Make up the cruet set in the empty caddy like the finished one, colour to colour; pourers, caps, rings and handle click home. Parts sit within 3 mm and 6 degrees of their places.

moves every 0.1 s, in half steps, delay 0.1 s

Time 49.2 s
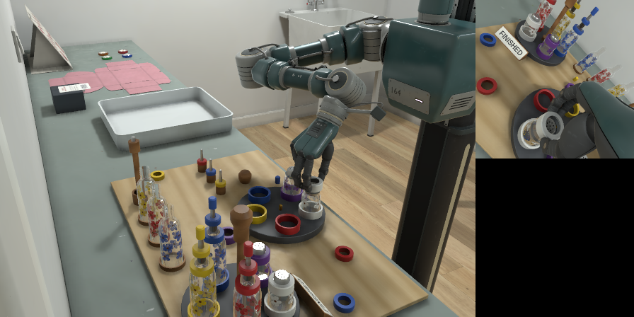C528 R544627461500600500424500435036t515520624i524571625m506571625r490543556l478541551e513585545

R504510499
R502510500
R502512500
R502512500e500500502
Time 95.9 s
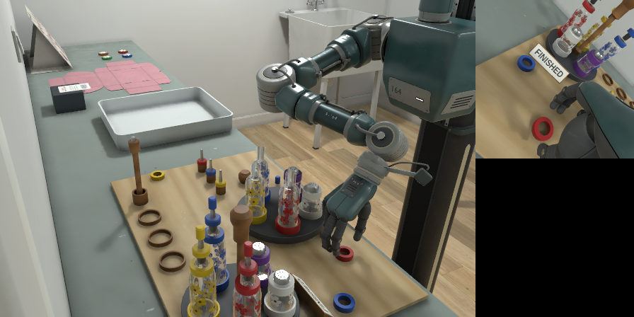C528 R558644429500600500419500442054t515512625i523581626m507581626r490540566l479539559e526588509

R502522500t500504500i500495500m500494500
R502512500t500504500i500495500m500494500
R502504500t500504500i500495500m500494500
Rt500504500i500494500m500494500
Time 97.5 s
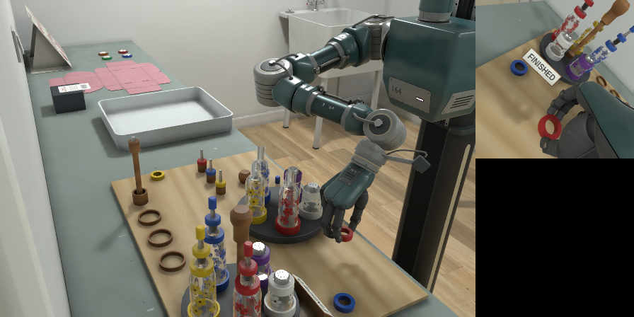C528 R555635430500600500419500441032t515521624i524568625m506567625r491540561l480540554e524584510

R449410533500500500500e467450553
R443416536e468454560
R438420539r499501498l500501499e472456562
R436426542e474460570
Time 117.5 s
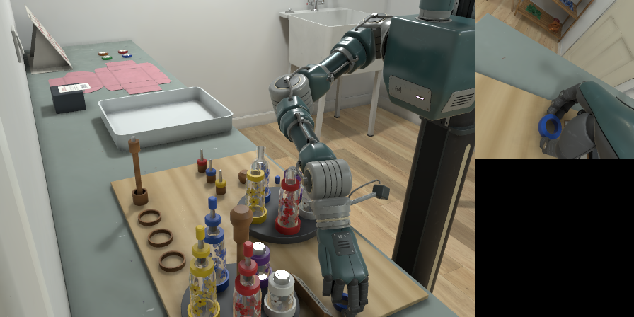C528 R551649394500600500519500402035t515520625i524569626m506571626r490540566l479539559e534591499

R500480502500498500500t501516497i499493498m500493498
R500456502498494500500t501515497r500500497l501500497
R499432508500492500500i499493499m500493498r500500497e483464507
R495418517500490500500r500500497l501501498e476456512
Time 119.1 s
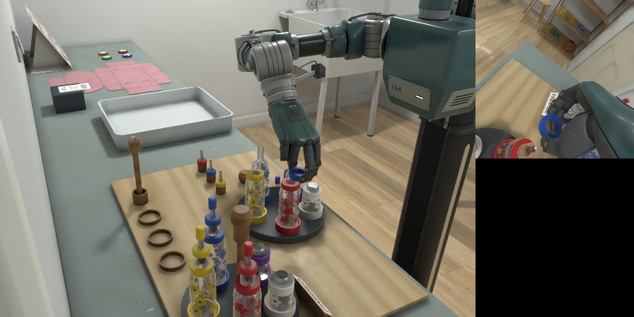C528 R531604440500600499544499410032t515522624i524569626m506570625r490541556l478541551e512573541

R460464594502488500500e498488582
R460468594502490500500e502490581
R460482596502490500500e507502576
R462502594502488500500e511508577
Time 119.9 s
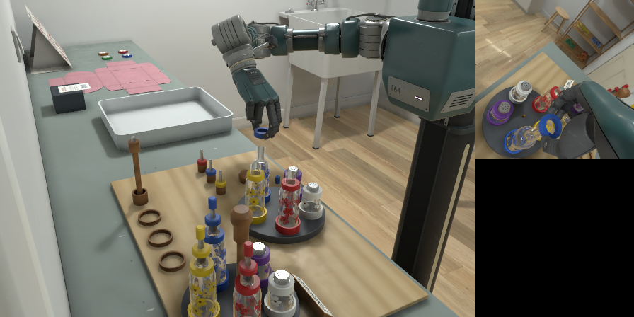C528 R515602476500600500558500419032t515522624i524569626m506570625r490543556l478542551e514574571

R502522500
R502508500
hold
hold
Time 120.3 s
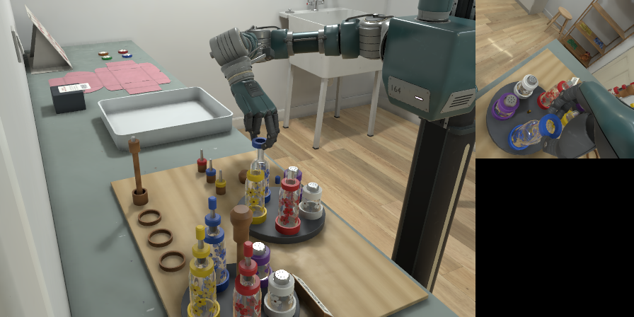C528 R514608477500600500559499419032t515522624i524569626m506570625r490543556l478542551e515577572

hold
hold
R504498497
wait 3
R504502499
R506506497
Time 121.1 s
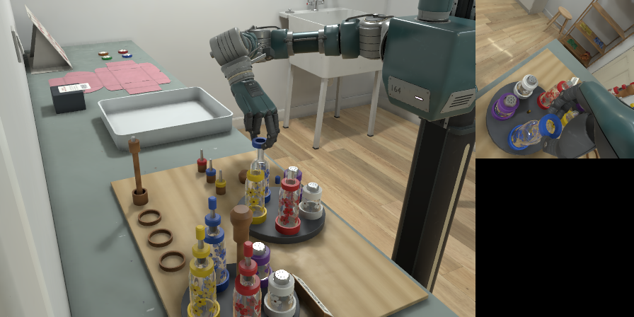C528 R514608477500600500559500419032t515522624i524569626m506570625r490543556l478542551e514577572

R506508497
R506510497
R504512499
R504512499
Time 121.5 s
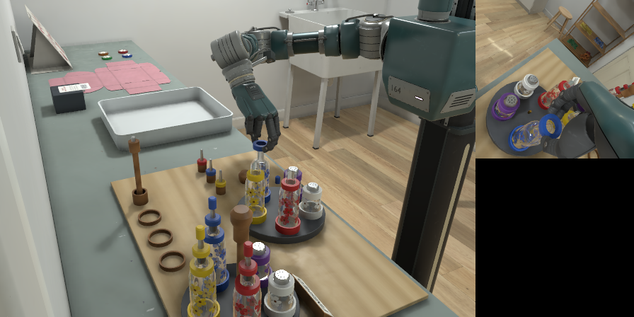C528 R515609476500600500559500419032t515522624i524568626m506570625r490543556l478542551e515578572

R502514500
R502512500
R502510500
R504510499
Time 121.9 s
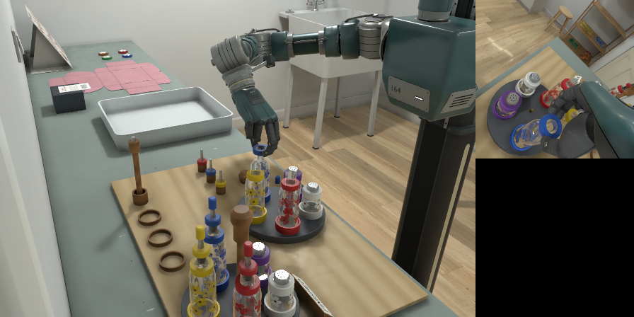C528 R515612476500600500559500419032t515522624i524568626m506570625r490543556l478542551e515579572

R504510499
R504510499
R502510500
R502512500
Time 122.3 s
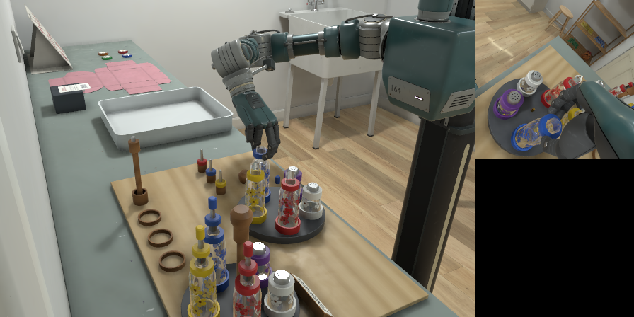C528 R515614476500600500559500419032t515522624i524568626m506570625r490543556l478542551e515580572

R502512498
R502510498
R504510499
R504510499
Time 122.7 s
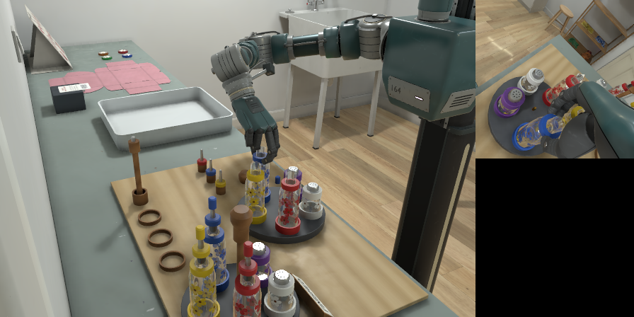C528 R515617476500600500559500419032t515522624i524568626m506570625r490543556l478542551e515581573

R502510500
R502512500
R502498500
hold
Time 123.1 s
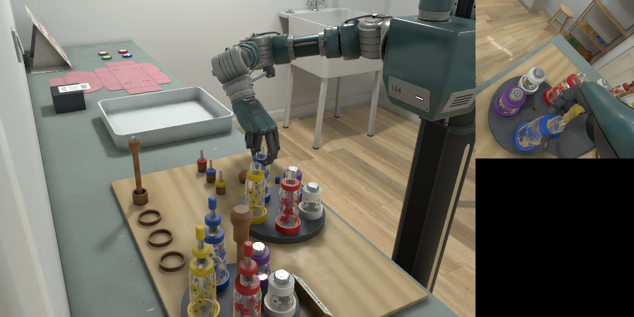C528 R515618476500600499559499419032t515522624i524568626m506569625r490543556l478542551e516582573

hold
R504500499
hold
hold
R504498499t500509499i500496499m499496499
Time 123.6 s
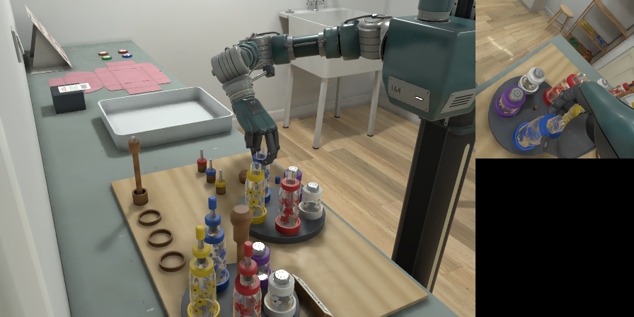C528 R515618476500600500559500419032t515522624i524568626m506570625r490543556l478542551e515582573

R504496499t500501500i500499500m500499500
Rt500499500i500501500m500501500
Rt500499500i500502500m501502500
Rt500499500i500503500m500502500
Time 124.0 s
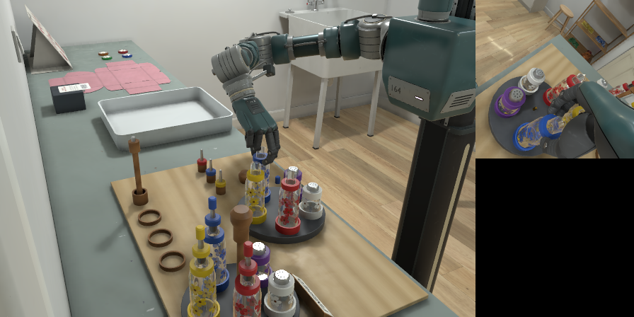C528 R515617476500600500559500419035t515520625i524569626m506571625r490543556l478542551e515582573

Rt500498500i500503500m500503500
Rt500494500i500508500m500506500r500498502l500499502
Rt500495500i500506500r500499504l500499503
Rt500498500r500497505l501497504
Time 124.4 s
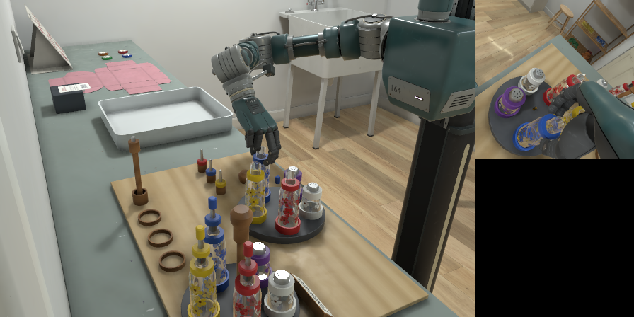C528 R515617476500600500559500419043t515517625i524575626m507575625r490542557l478541552e515582573

Rr500499506l501499505
R502490498m500499500
R502472498i500499500m500499500r500500504l500500503
R500450500500504500500
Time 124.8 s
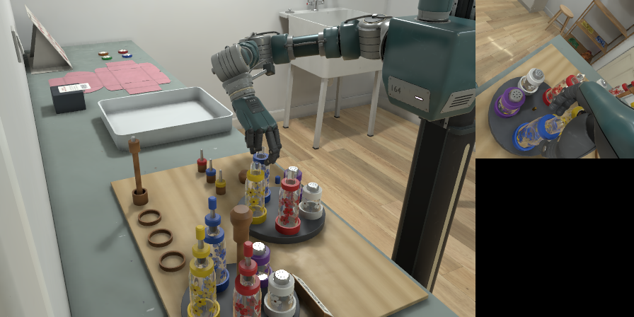C528 R515616476500600500559500419046t515516625i524577626m507577625r490540563l479540557e515581573

R497434507500512500500r500500502l500500502
R482442523500520500500r500500502
R458474548500528502500
R441508567500534500500e525494571
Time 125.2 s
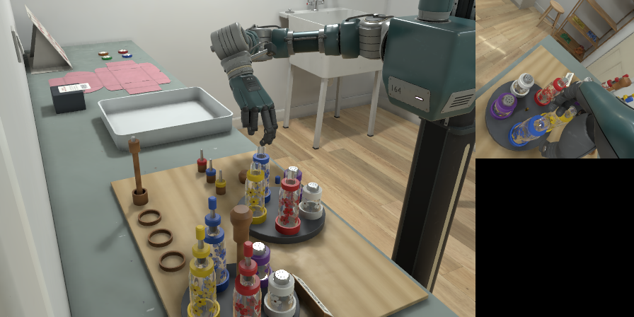C528 R512605480500600499550499413045t515516625i524577626m507577625r490540566l478539559e515577575

R436530574500534500500e529500570
R437542572502534500500e532506567
R441546567502534500500e530506558
R441548567500536502500
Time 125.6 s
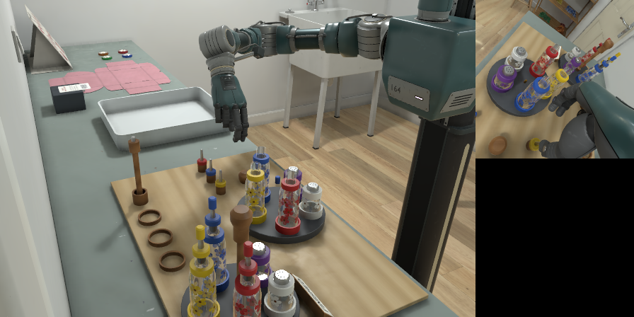C528 R499610493500600500529500404045t515516625i524577626m507577625r490540566l478540559e521577589

R441548567500536502500
R443550567500534502500
R444554565500534500500
R449556558500534500500
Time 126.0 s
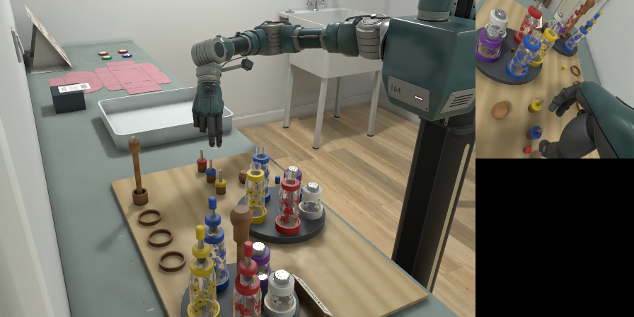C528 R486621508500600500504500400045t515516625i524577626m507577625r490540566l478540559e528578600

R458552548500530502500
R471544533502526502500
R485536519502518502500
R493526509500512502500
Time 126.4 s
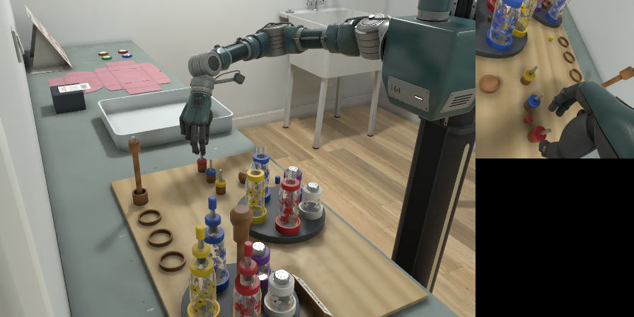C528 R476633519500600500479500402045t515516625i524576626m507577625r490540566l478540559e532580605

hold
R502502500
hold
hold
R504520497t500505500i500494500m500495500
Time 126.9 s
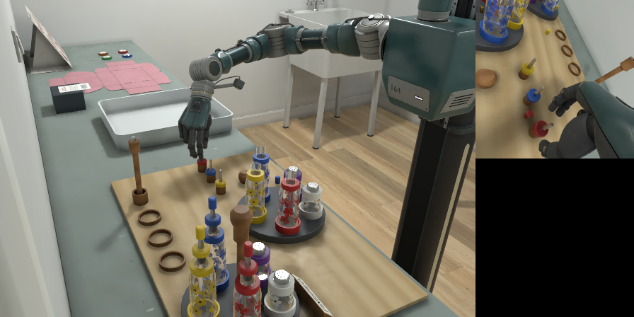C528 R475636520500600500476500403045t515516625i524576626m507577625r490540566l478540559e532580605

R504540497
R504542499t500506500i500493500m500495500
R504528499t500505500i500493500m500495500
R504514499t500505500i500493500m500495500
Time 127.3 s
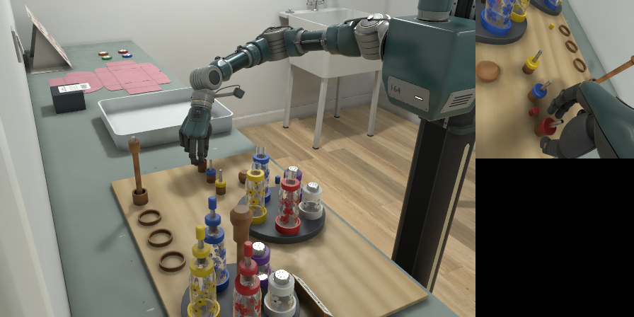C528 R475643520500600500476500403034t515521625i524570626m507571625r490540566l478540559e532582605

Rt500505500i500493500m500495500
Rt500505500i500493500m500494500
Rt500505500i500493500m500495500
Rt500500499i500498499m500494500
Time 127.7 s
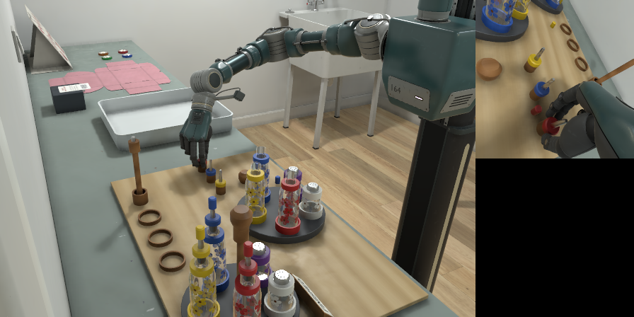C528 R475644519500600500476500403023t515526625i524563626m507565626r490540566l478540559e532583605

Rt501506498i499495498m500498499
Rt501515496i498491497m499495497r500500497l501500498
Rt502523493i498488496m499492495
R502494500t502524493i498487496m499491496r500500497l501500497
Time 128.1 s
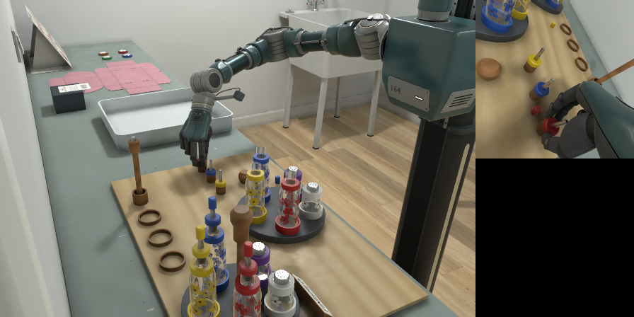C528 R475644519500600500476500403021t515527624i524562626m506564625r490540565l479540558e532583605

R502478498r500500497e498486502
R504456497m500490496r500500497l500500498
R507436493t503522493r500500497l500500498
R513422483t504522493r500500497l500500498
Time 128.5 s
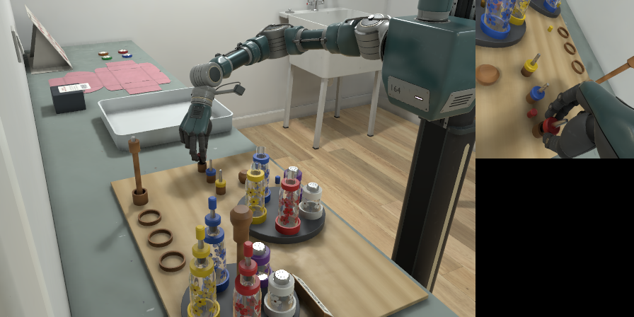C528 R476638519500600500476500403020t514528624i525561626m506564625r490540561l479540556e532581605

R524418465
R538418449r500501497l500501498
R550428436
R555438430
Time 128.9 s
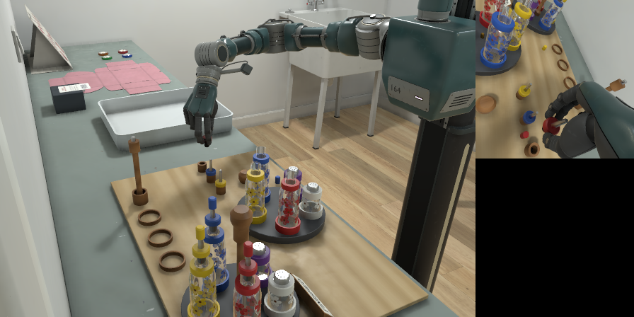C528 R481621511500600500476500403020t514528624i525561626m506564625r490540558l479540553e531577604

R558448423r499501498l500501498
R559454419e471490460
R561460418e467486451
R563464418t504522493r500502499
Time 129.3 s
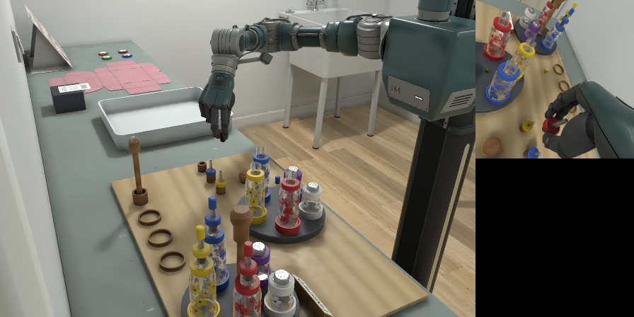C528 R493611495500600500476500403020t514528624i525561626m506564625r490541556l478541551e525575597

R563466418
R563464418
R563464418
R563464418
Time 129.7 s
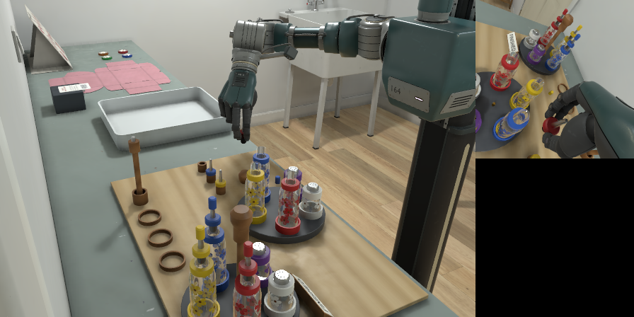C528 R506603478500600500476500403020t514528624i525561626m506564625r490543556l478541551e518573584

R564466416
R564468416t505522493i496487495e479480414
R564478416e484478411
R561490420e491486412
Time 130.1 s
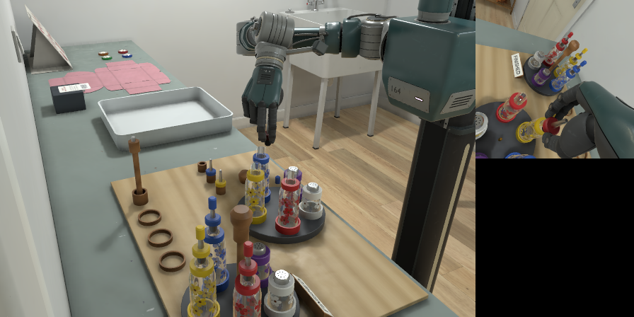C528 R520596460500600500476500403020t515528624i524561626m506564625r490543556l478541551e512570565

R551514432e496502430
R536534453
R522540476
R510534490t501523493m500492497
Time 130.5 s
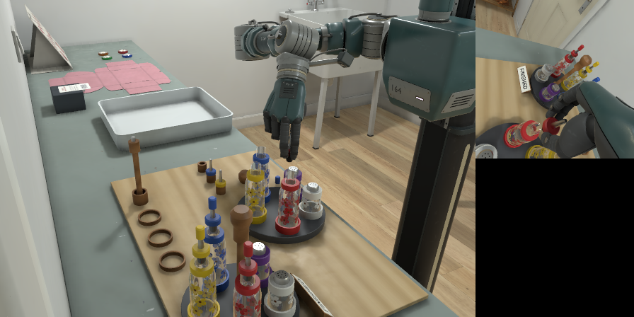C528 R529600447500600500476500403020t517527624i523562626m506563625r490543556l478541551e511569550

R506520497
hold
hold
hold
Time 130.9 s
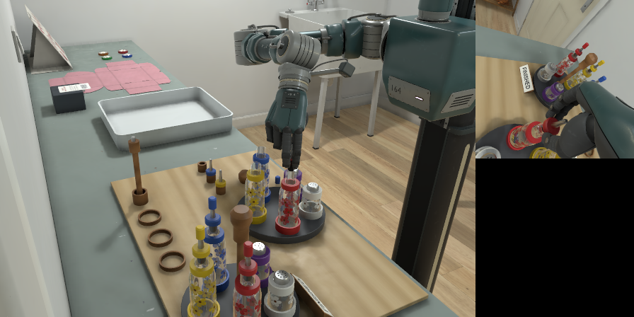C528 R529604447500600500476500403020t515527624i523561626m506563625r490543556l478541551e511572549

R502502498
R504506497
R504510497
R504510497
R504510497
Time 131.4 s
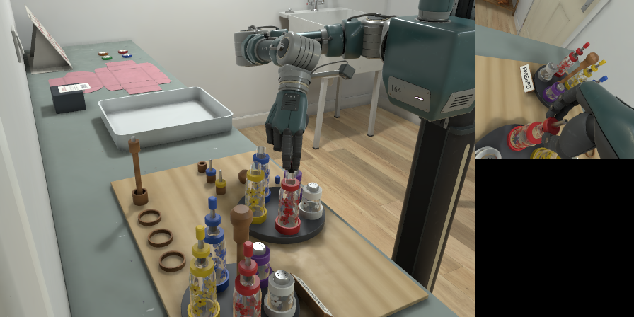C528 R530605446500600500476500403020t515527624i523561626m506563625r490543556l478541551e511572548

R504512499
R502512500
R502512500
R502512500
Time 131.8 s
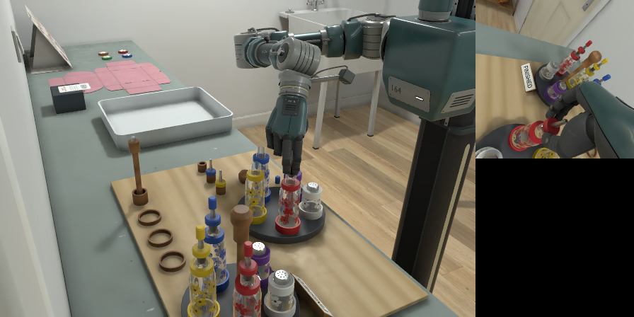C528 R530608446500600500476500403020t515527624i523561626m506563625r490543556l478541551e512574549

R504512499
R502510500
R502510500
R502500500
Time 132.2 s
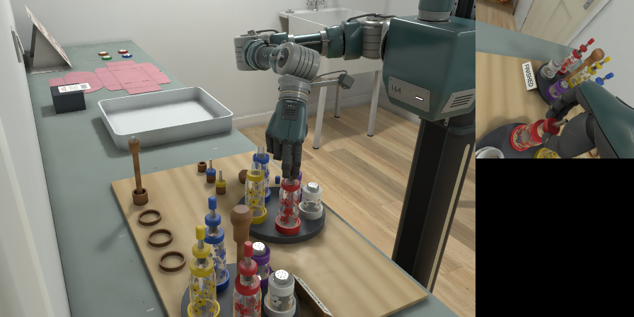C528 R530610446500600500476500403020t515527624i523561626m506563625r490543556l478541551e512575549

Rt501522493i499487496
hold
hold
hold
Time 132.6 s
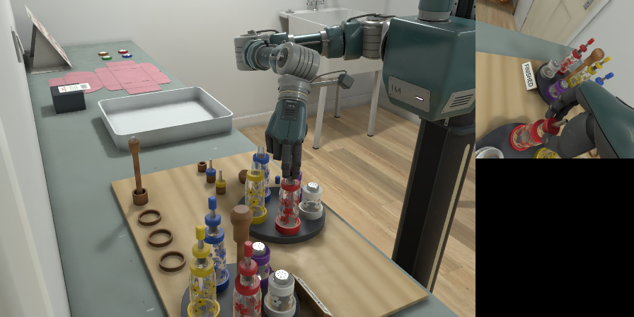C528 R530610446500600500476500403020t514527624i525561626m507564625r490543556l478541551e512575549

hold
Rt504521493i497489496
R504498499t502510497i498495498m500495498
Rt501500500i500501500m500499500
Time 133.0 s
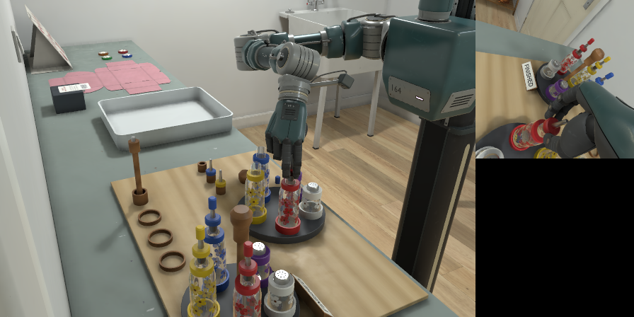C528 R530610446500600500476500403020t513527624i525560626m507564625r490543556l478541551e512575549

R502496498t500499500m500501500
R502492498t500499500i500502500m500502500
R502486500t500499500i500502500m500503500
R504480499t500497500i500503500m500504500
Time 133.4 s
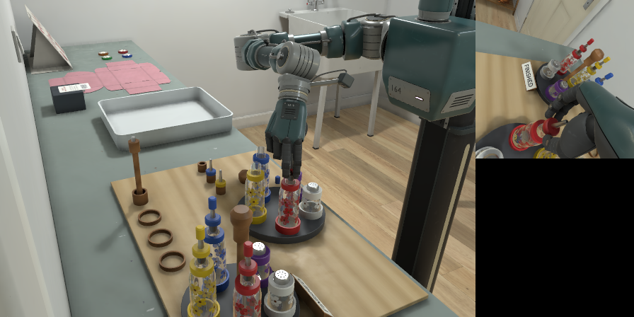C528 R530609446500600500476500403024t513525624i525562626m507565625r490543556l478541551e512575549

R502478502i500503500
R500480502t501499500i500505500m500501500r500499502l500499502
R500488500t501502500i499504500r500498506l501498505
R502494500t502503500r500498504l500499504
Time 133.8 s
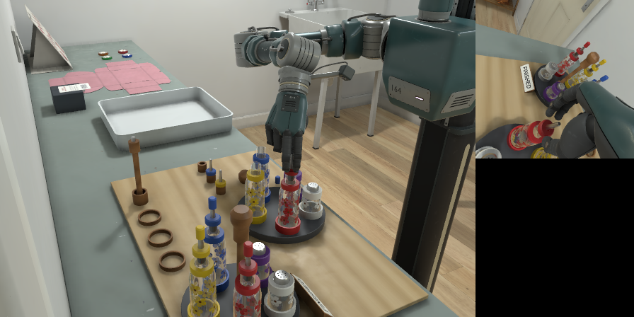C528 R529605447500600500476500403030t513523624i525566626m507569625r490543556l478541551e511573549

Rr500497505
Rr500498504l500500502
Rt501503500i500495499m500497500r500500506l501499505
R502502500t500505500i500493499m500495500r500501504l501499504
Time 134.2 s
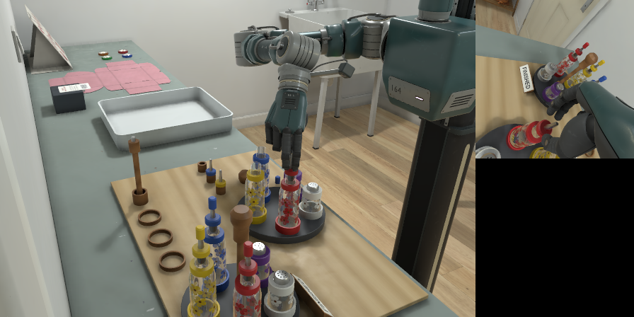C528 R529604447500600500476500403028t515525624i524568626m507568625r490539562l478540555e511572549

Rm500495500
R502504498t500504500i500495500m500495500
R504504497t500504500i500496500m500495500
R504504499t500504500i500496500m500495500
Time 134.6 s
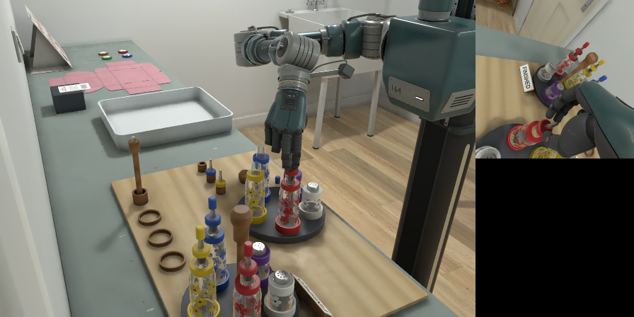C528 R529605447500600500476500403018t515530624i524562625m507564625r490540566l479539559e511573549

R504504499t500504500i500495500m500494500
R502504500t500504500i500496500m500494500
R502506500t500504500i500495500m500494500
R502512500t500504500i499495500m500494500
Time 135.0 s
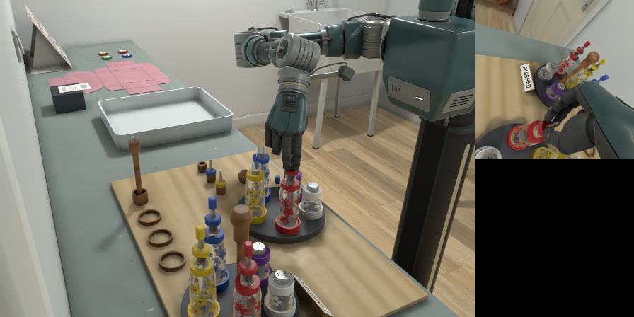C528 R529606447500600500476500403008t515534624i524557625m507557626r490540566l479539559e511573549

R504518499t500499500i499495500
R504524501t500505498i499500499m499499499r500500499
R502530502t501511496i499498498m499500499r500500497l500500498
R503536504t501510497m500500499
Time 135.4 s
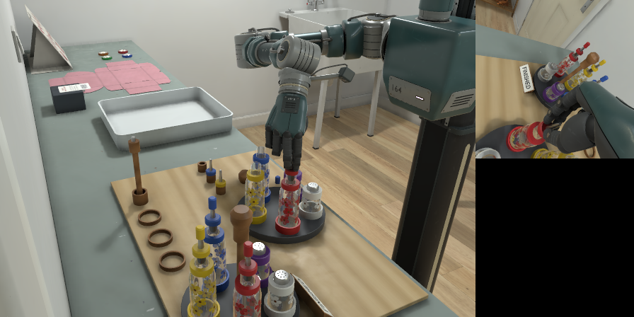C528 R529606446499600499476498403003t515533625i524552626m506551625r490540566l479539559e512574549

R503540504r500500497l501500497
R502544502m500498500r500500497
R502544502l500501498
hold
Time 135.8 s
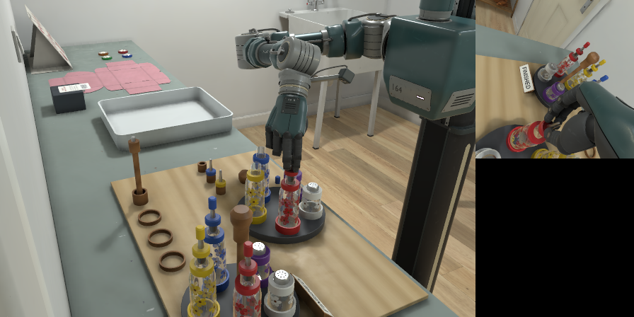C528 R529607446499600498476498403004t515535624i524555625m506552624r490540562l479539556e512575549

Rr500501498l500501499
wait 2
R500522502t501507498i499498499m500499500
R500500502t501503499i500502500m500504501r500500502l500500502
R502494502t501498500i500506500m500509501
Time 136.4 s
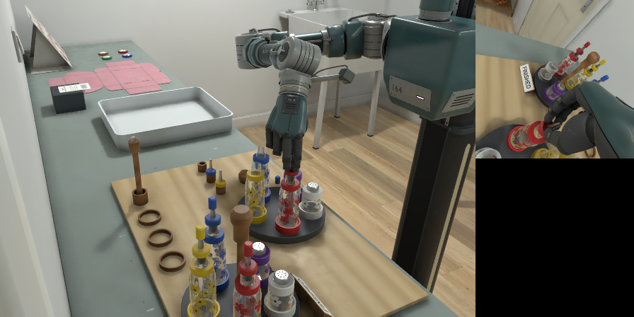C528 R529607446499600499476498403004t514535624i524555625m506552624r490541560l479540555e512575549

R502490502t501496500i500507500m500510501
Rt500495501i500506500m500510501r500500502l500500502
Rm500504500
Ri500501500m500501500r500500502
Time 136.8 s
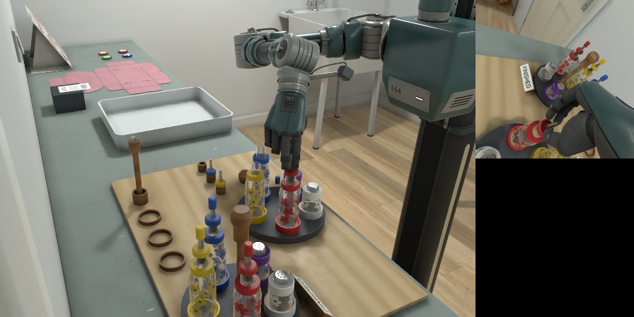C528 R529606447500600500476500403015t515532624i524562625m506562625r490541562l479540557e511574549

Rr500500502l500499501
hold
Rr500500502
R504490499t500495499i500505500m500506500r500499501l501500501
R504472499t500489499i500511500m500511500
R498454502t500487500i500513500m500513500e498472500
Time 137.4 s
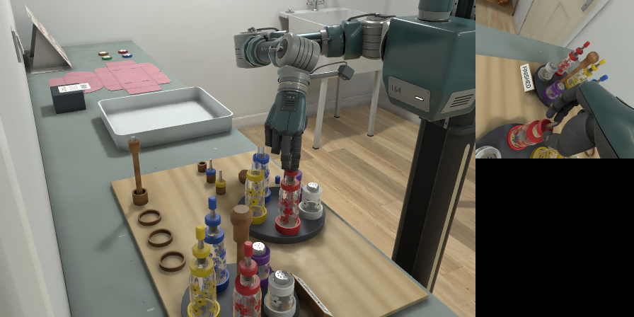C528 R529605447500600500476500403019t515530625i524564625m506564625r490541566l478539559e511573549

R490446512e498468511
R475460531e500478533
R456492552
R443522567
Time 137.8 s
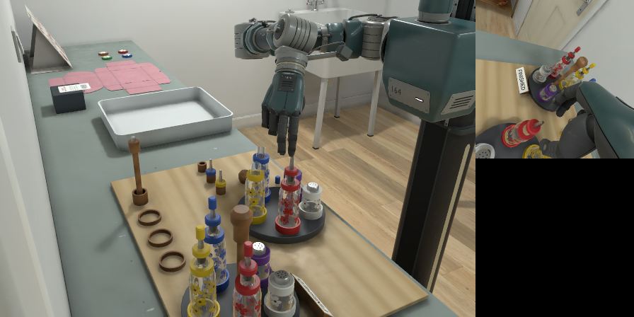C528 R527596450500600500476500403044t515518624i524576625m506576625r491540566l479539560e511568552

R441538569
R443538567
R444540565
R444542565
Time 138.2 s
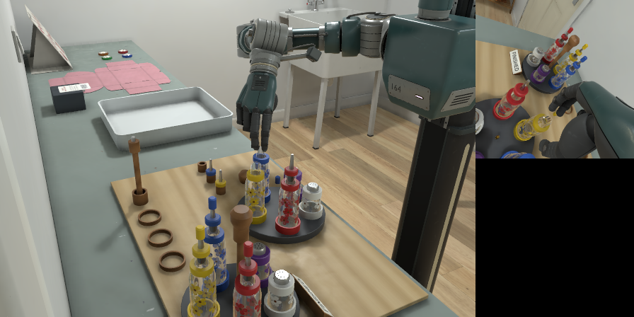C528 R513602464500600500476500403045t515517625i524577625m506577625r491540566l479539560e513572568

R444542565
R446546564
R446552562
R453560555
